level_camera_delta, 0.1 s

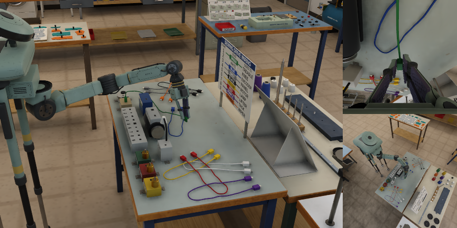R 77 971 1736, 22 93 -31, 81 0 58, 14. Base. Camera 1060, 1 49 87, 100 -1 0

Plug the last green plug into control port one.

R500494500500500500494 B500500500
